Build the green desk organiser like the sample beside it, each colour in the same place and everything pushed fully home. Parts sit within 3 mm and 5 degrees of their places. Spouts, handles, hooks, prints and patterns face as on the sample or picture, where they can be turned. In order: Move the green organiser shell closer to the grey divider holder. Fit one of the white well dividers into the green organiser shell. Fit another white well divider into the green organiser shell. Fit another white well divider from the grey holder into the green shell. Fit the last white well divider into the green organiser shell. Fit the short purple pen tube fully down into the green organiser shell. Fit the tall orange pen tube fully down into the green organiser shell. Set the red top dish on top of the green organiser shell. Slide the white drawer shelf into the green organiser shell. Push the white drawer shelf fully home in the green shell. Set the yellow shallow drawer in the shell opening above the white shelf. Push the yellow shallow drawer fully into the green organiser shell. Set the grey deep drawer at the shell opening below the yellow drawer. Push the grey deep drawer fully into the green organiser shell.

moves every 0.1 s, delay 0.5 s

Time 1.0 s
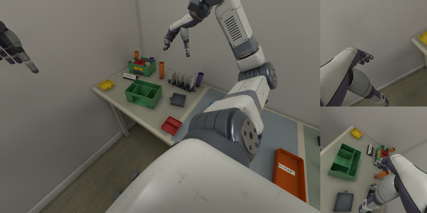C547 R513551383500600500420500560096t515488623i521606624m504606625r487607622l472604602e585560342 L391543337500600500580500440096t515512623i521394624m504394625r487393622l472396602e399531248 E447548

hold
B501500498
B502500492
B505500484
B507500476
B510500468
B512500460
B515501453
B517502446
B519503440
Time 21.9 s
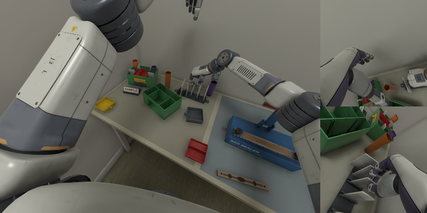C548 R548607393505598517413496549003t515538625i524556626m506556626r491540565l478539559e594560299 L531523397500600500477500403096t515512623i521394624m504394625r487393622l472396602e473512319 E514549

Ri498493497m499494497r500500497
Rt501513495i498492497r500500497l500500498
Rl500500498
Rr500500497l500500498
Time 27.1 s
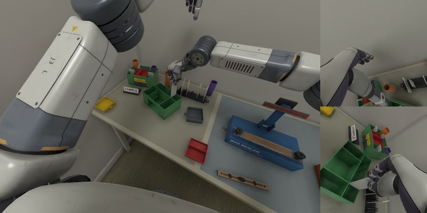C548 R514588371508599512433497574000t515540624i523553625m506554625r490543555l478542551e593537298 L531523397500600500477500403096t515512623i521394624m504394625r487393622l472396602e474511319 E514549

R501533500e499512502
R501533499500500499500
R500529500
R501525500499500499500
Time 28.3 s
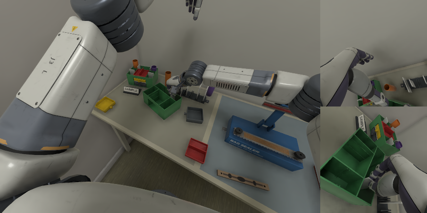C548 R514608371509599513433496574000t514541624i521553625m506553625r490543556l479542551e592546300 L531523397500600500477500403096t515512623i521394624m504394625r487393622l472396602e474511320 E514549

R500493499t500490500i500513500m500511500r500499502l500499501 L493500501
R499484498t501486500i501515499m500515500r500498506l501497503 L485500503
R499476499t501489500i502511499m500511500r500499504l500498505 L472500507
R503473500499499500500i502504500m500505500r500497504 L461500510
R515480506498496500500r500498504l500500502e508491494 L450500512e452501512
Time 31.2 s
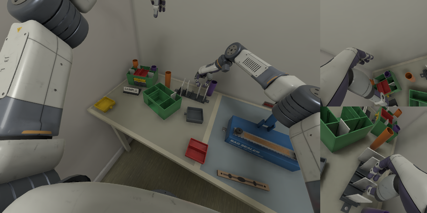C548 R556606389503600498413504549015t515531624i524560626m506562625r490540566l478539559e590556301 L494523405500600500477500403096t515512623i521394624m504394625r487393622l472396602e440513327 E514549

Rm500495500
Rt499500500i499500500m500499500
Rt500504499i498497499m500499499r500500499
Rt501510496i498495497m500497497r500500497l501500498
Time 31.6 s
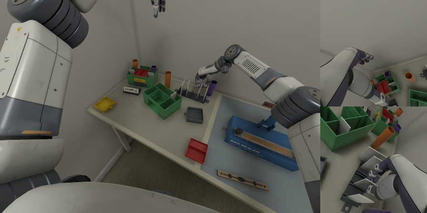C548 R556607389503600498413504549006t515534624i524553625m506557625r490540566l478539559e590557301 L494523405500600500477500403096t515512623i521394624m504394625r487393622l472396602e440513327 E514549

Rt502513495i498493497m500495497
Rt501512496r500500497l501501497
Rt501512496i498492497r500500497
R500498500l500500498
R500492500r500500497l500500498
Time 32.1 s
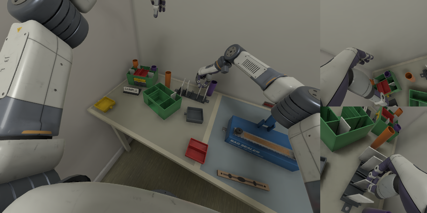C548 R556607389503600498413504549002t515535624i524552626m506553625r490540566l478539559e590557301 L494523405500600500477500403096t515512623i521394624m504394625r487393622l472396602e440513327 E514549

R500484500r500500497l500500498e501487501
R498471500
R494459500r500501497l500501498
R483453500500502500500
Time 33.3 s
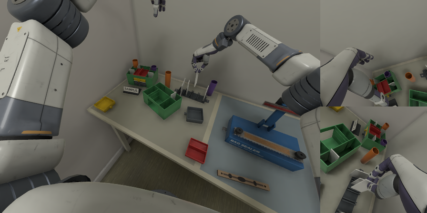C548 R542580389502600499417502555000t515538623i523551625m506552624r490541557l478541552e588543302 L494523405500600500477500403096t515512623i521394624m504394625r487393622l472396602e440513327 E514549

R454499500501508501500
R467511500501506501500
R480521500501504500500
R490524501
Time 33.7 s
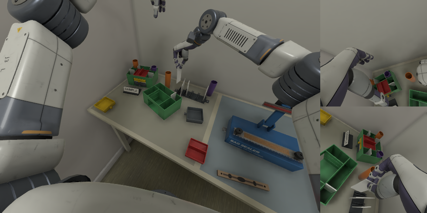C548 R517575389501600500426500568000t515538623i523551625m506552624r490542556l478542551e579538304 L494523405500600500477500403096t515512623i521394624m504394625r487393622l472396602e440513327 E514549

R496518500
R500510500
R501503500
hold
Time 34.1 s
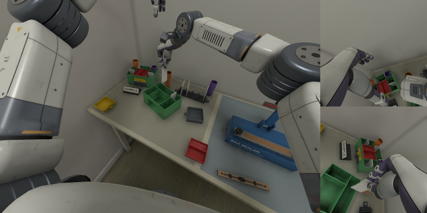C548 R499576389499600501434499575000t515538623i523551625m506552624r490542556l478542551e568534307 L495523405500600500477500403096t515512623i521394624m504394625r487393622l472396602e441513327 E514549

hold
R502503502500502504500
R504506503499504508500
R505507503
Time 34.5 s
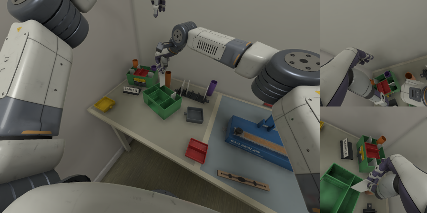C548 R498583389500600501435499576000t515538623i523551625m506552624r490542556l478542551e567538307 L494523405500600500477500403096t515512623i521394624m504394625r487393622l472396602e440513327 E514549

R502504502
R499502500
R499502499500500500500
R501504501
R503507502
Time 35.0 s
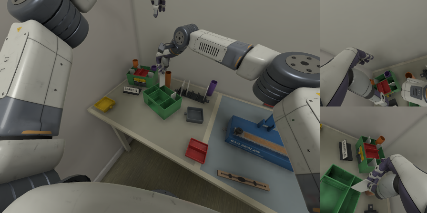C548 R498584389494600501437496577000t515538623i523551625m506552624r490542556l478542551e569540307 L494523405500600500477500403096t515512623i521394624m504394625r487393622l472396602e440513327 E514549

R500507499502500498500
R496506497503500496500e501494498
R495505496503500497500e499492500
R498505498501500498500e499496500
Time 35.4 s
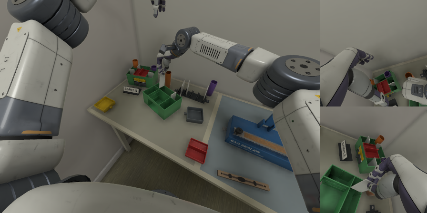C548 R498585390493600501437495578000t515538623i523551625m506552624r490542556l478542551e570541307 L494523405500600500477500403096t515512623i521394624m504394625r487393622l472396602e440513327 E514549

R500504500e500501500
hold
hold
R500510500t502514495i498492496m499493496
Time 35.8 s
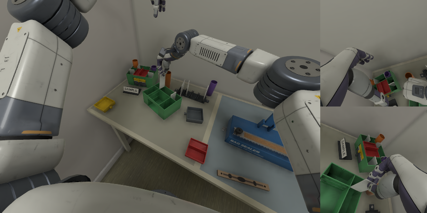C548 R498587390495600503437494578000t515538623i523550625m506552624r490542556l478542551e570541307 L494523405500600500477500403096t515512623i521394624m504394625r487393622l472396602e440513327 E514549

R500517500t504525489i497486494m499488493r500500501l500500501
R500525500t505531485i496483492m499485492
R500532500t505532484i495484492m499486492r500501500
R500536500499500499500i494486493m498486492
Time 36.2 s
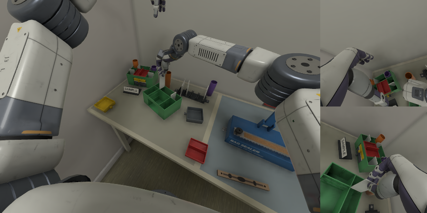C548 R498587389496600504437494578000t515538623i523550625m506552624r490542556l478542551e570540307 L494523405500600500477500403096t515512623i521394624m504394625r487393622l472396602e440513327 E514549

R501537500i495484492l500500499
R501536500500500499500e499512502
R501536500
R500532500
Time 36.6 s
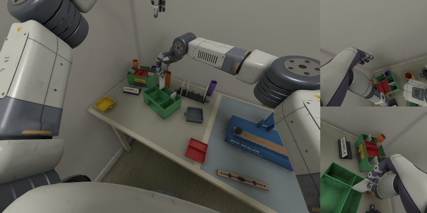C548 R498590390496600505437493578000t515538623i525549625m507551623r490542557l478542551e570541308 L494523405500600500477500403096t515512623i521394624m504394625r487393622l472396602e440513328 E514549

R500528500
R500521500499500498500
hold
hold
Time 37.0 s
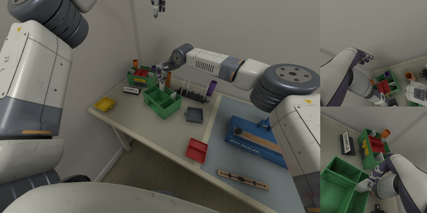C548 R497600390496600506438493578000t514539623i522550625m506551623r490543556l478542551e570546308 L494523405500600500477500403096t515512623i521394624m504394625r487393622l472396602e440513327 E514549

hold
R501514500
R501518500
hold
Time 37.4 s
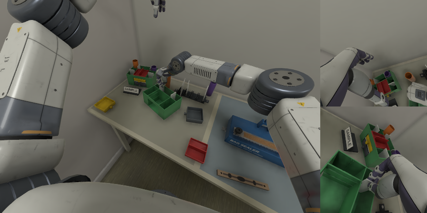C548 R497607389497600506438493578000t515539623i523550625m507551623r490543556l478542551e570549309 L494523405500600500477500403096t515512623i521394624m504394625r487393622l472396602e440513327 E514549

hold
hold
R500510500
R500506500
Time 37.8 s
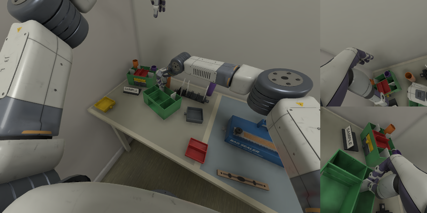C548 R497608389497600506437493578000t515539623i523550625m507551623r490543556l478542551e569549309 L494523405500600500477500403096t515512623i521394624m504394625r487393622l472396602e440513328 E514549

R500503500
R500500500
R500500500
R500500500
hold
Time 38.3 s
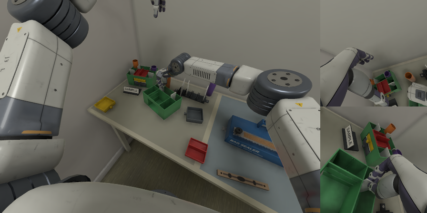C548 R497608389497600506438494578000t514539623i523550625m507551623r490543556l478542551e569549309 L495523405500600500477500403096t515512623i521394624m504394625r487393622l472396602e440513327 E514549

hold
Rt502517493i498491496m499493496
Rt500501500i500499500m500499500
Rt500498500i500502500m500502500
Rt500496500i500504500m500504500
Rt500490500i500514500m500512500r500499502l500499501
Rt500485500i500520499m500516500r500498506l501497503
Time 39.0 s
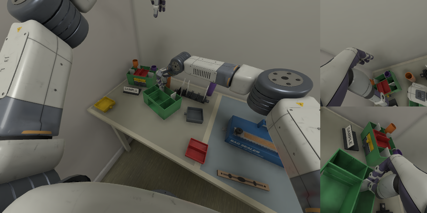C548 R497608389498600505437495578000t515538623i523550625m507551624r490543556l478542551e570549308 L494523405500600500477500403096t515512623i521394624m504394625r487393622l472396602e440513327 E514549

Rt500491501i500514500m500512501r500499504l500499504
Ri500506500r500497504l501499503
Rr500498504l501500506
Ri501499500
R500495500
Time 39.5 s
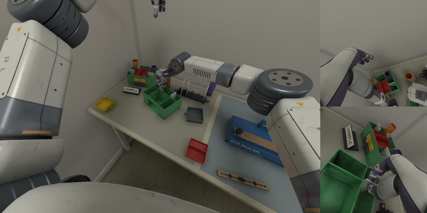C548 R498608389498600505437495578007t514534623i523555625m507556624r490543556l478542551e570549308 L494523405500600500477500403096t515512623i521394624m504394625r487393622l472396602e440513327 E514549

R501487499r500500502
R503478498500499500500
R506472498r500501501e507484497
R516475498499498500500e513488496
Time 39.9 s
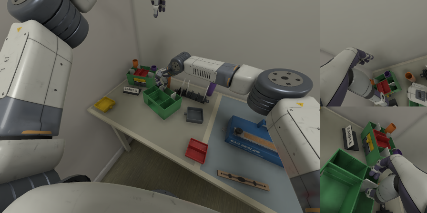C548 R498608389498600505437495578029t515524624i523569625m507568625r490540562l478540555e570549308 L494523405500600500477500403096t515512623i521394624m504394625r487393622l472396602e440513327 E514549

R531487498499495499500e523496493
R546497497498492499500e532505490
R559501496498490499500e537509488
R565502496498490499500e537511486
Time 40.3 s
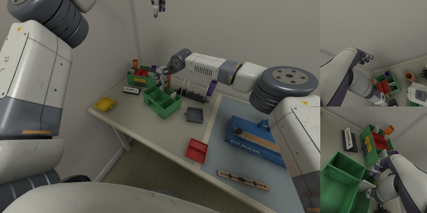C548 R498603388498600505437495577029t515525624i524568625m507568625r490539565l479539559e571547308 L494523405500600500477500403096t515512623i521394624m504394625r487393622l472396602e440513327 E514549

R568502496498489498500e534511484
R567503495498489498500e529511485
R566503495498489498500e523511488
R562502496497489498500e515507490
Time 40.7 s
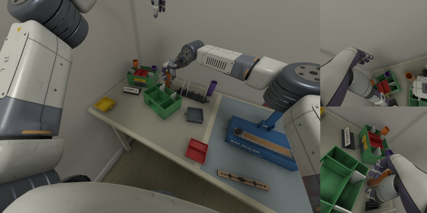C548 R510596387499600504432496573029t515525624i524568625m507568625r490540566l479540559e580544305 L494523405500600500477500403096t515512623i521394624m504394625r487393622l472396602e440513327 E514549

R556502497498490498500e509505495
R544502497498493499500e505503497
R529502498499495499500
R516500499
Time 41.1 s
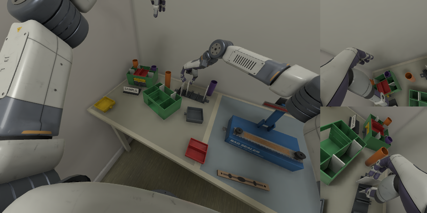C548 R538597386500600501421499562029t515525624i524568625m507568625r490540566l479540559e594548299 L494523405500600500477500403096t515512623i521394624m504394625r487393622l472396602e440513327 E514549

hold
R501500500
hold
hold
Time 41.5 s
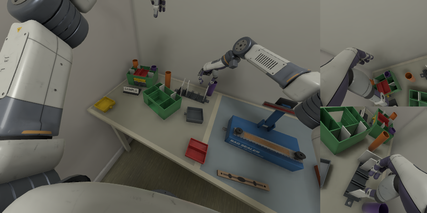C548 R561598384502600499414503551029t515525624i524568625m507568625r490540566l479540559e599551296 L494523405500600500477500403096t515512623i521394624m504394625r487393622l472396602e440513327 E514549

R500505500t500505500i500495500m500495500
R500510500
R501516500t500505500
R501518500t500505500i500495500m500495500
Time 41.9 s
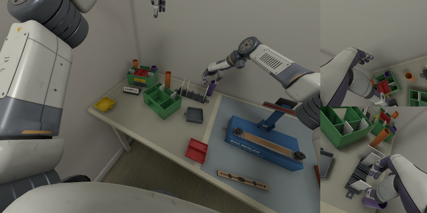C548 R565598384503600499413503549029t515525624i524568625m507568625r490540566l479540559e599552296 L494523405500600500477500403096t515512623i521394624m504394625r487393622l472396602e440513327 E514549

R501517500t500504500i500495500m500495500
R500511500t500505500i500495500
R500506500t500505500i500495500m500495500
Rt500505500i500495500m500495500
Rt500505500i500495500m500495500
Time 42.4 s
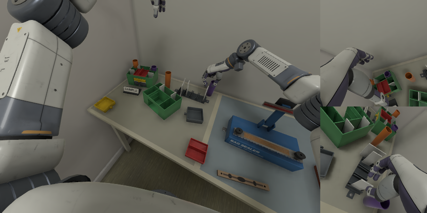C548 R565601384503600499413503549020t515529624i524564625m507564625r490540566l479540559e599554296 L494523405500600500477500403096t515512623i521394624m504394625r487393622l472396602e440513327 E514549

Rt500505500i500495500m500495500
Rt500505500i500495500m500495500
Rt501504498i499498499m499499499
Rt501509496i498497498m499497498r500500498l500500499
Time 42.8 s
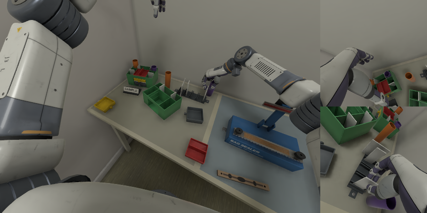C548 R566607384503600499413503549009t515534624i524558625m507559625r490540566l479540559e599556296 L494523405500600500477500403096t515512623i521394624m504394625r487393622l472396602e440513327 E514549

Rt502515494i498495497m499495496r500500497l500500497
hold
Ri499493498m500494497r500500497
Rr500500497l501501498
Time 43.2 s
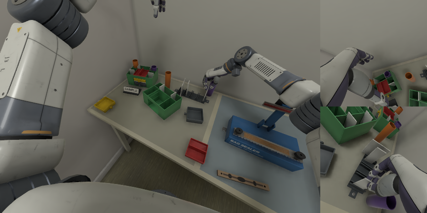C548 R566607384503600499413503549001t515538625i524553626m507553626r490540566l479540559e599556296 L494523405500600500477500403096t515512623i521394624m504394625r487393622l472396602e440513327 E514549

Ri498493497l501501498
R500499500t501513495r500500497l501501498
R500492500l500500498
R499483499500499500500m499494497r500501497l500500498
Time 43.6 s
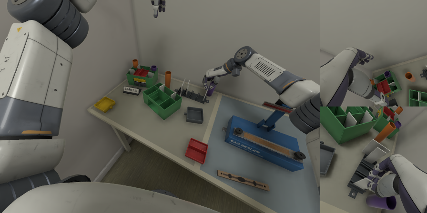C548 R566607384503600499413503549000t515540624i524553625m506553625r490540563l479540557e599556295 L494523405500600500477500403096t515512623i521394624m504394625r487393622l472396602e440513327 E514549

R496470498500498500500e500483502
R491461496499495500500l500501498e496478502
R479461490499488501500r499501498
R466468484500480501500
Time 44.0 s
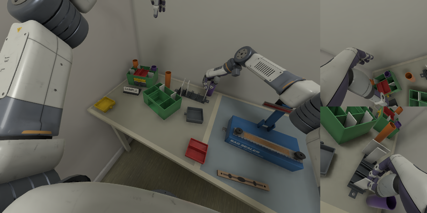C548 R566607384503600499413503549000t515540624i523553625m507553625r490540560l479541555e599556296 L494523405500600500477500403096t515512623i521394624m504394625r487393622l472396602e440513327 E514549

R454478478500473502500
R446485474499468502500
R442488473499466502500e473497515
R442488473499466503500e469493516
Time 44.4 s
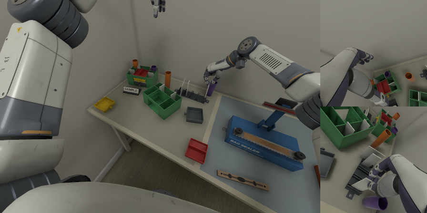C548 R564596383503600498411503546000t515540624i523553625m506554625r491541557l479541552e599550296 L494523405500600500477500403096t515512623i521394624m504394625r487393622l472396602e440513327 E514549

R442487473499466503500
R443488473499466503500
R447489475499469502500
R454492478499473502500
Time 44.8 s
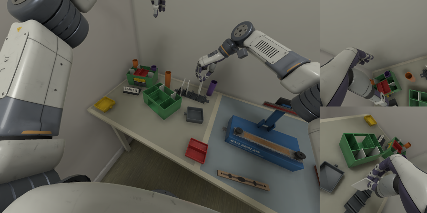C548 R546585374501600499401501511000t515540624i523553625m506554625r490542556l478541551e593547299 L494523405500600500477500403096t515512623i521394624m504394625r487393622l472396602e440513327 E514549

R465498483499479501500
R475506488499485501500
R487512494500492501500
R495515498
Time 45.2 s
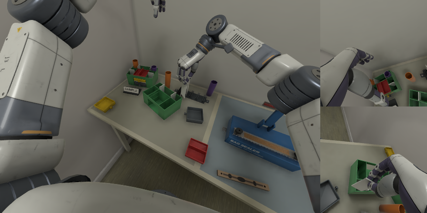C548 R522580363498600498407498462000t515540624i523553625m506554625r490542556l478541551e579545305 L494523405500600500477500403096t515512623i521394624m504394625r487393622l472396602e440513327 E514549

R500510500
hold
hold
hold
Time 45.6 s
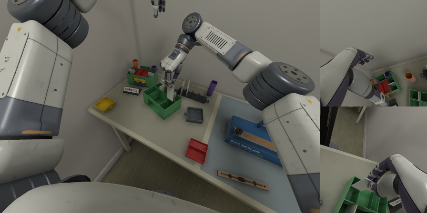C548 R507579355497600496424496435000t515540624i523553625m506554625r490542556l478541551e566545309 L494523405500600500477500403096t515512623i521394624m504394625r487393622l472396602e440513327 E514549

R498503503498501497500e490493501
R497505506496502495500
R497505505
R498504502e495496500
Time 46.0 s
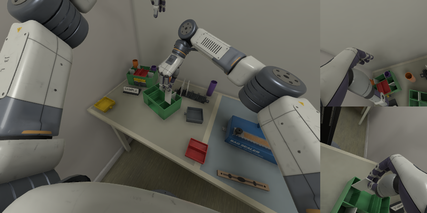C548 R505583354497600497426495433000t515540624i523553625m506554625r490542556l478541551e565548309 L494523405500600500477500403096t515512623i521394624m504394625r487393622l472396602e440513327 E514549

hold
R501501500
R500504501
R499507502
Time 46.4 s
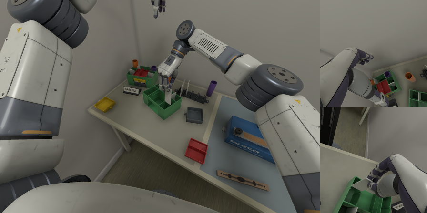C548 R505585355500600494425496434000t515540624i523553625m506553625r490542556l478541551e561547309 L495523405500600500477500403096t515512623i521394624m504394625r487393622l472396602e440514327 E514549

R500508500502500501500
R503507496504500503500
R504504496
Rt501512496i499494498m499493497r500502500
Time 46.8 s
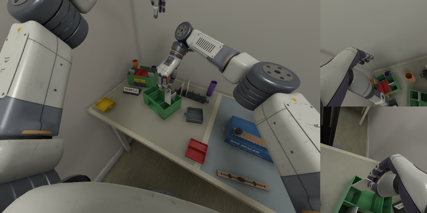C548 R504585356501600493424496435000t515540624i523553625m506554625r490542556l478541551e560545309 L494524405500600500477500403096t515512623i521394624m504394625r487393622l472396602e440514327 E514549

hold
R500503501500500500500
R500504500t502516494i498493497m499492496
R501509500t503527487i497488494m499487492r500499500
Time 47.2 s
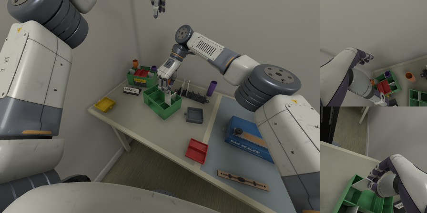C548 R505588356499600496424497435000t514540624i523553625m506553625r490542556l478541551e563547309 L494523405500600500477500403096t515512623i521394624m504394625r487393622l472396602e440514327 E514549

R501515500t505533483i496484493m499484490
R501523500500500500500
R501529501i497484492m500484491r500501500
R502532501500501500500i499483491
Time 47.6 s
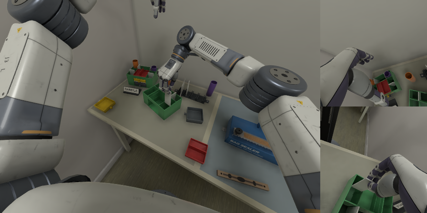C548 R505588355498600497425497434000t514540624i524553625m506553625r490543556l478541551e565547309 L494523405500600500477500403096t515512623i521394624m504394625r487393622l472396602e440514327 E514549

R502533501r500501499
R502533500500500500500i497485493e504515498
R501532500e501512499
R501528500500500500500
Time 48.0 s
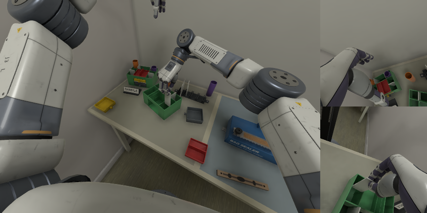C548 R505591355498600498425497434000t513541623i520553625m505553624r490542556l478541551e566550309 L495523405500600500477500403096t515512623i521394624m504394625r487393622l472396602e440514328 E514549

R501523499t504533482i492488494
R501516499
hold
Rt505532483i495484493
